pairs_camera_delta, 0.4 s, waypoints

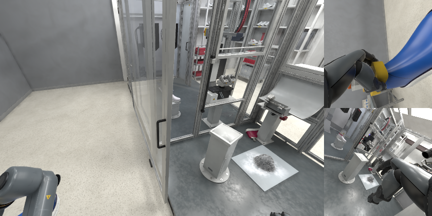R 393 429 467, 20 57 80, 42 -78 46, 76, tips 17 0 123, 28 93 125, 6 93 125, -17 93 121. L -530 368 383, -25 95 -18, 93 19 -31, 52, tips 16 -11 124, 26 -78 125, 6 -79 125, -15 -79 121. Base. Head 18 32. Camera 747, 0 -85 -53

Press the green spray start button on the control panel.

R: position x=+1 y=+1 z=+0 rotation rx=+0.0 ry=+0.0 rz=+0.1 grip=-1 thumb thumb_x=+0 thumb_y=-1 thumb_z=+0 index index_x=+0 index_y=+1 index_z=+0 middle middle_x=+0 middle_y=+0 middle_z=+0 ring ring_x=+0 ring_y=-1 ring_z=+0 | L: position x=+2 y=-4 z=-2 rotation rx=+0.1 ry=+0.0 rz=+0.0 grip=-15 thumb thumb_x=+1 thumb_y=-42 thumb_z=-11 index index_x=-1 index_y=+23 index_z=-5 middle middle_x=+0 middle_y=+14 middle_z=-3 ring ring_x=-1 ring_y=+6 ring_z=+0 | base forward=+19 left=+0 turn_left=+0.3 | head pan=-0.1 tilt=+0.0
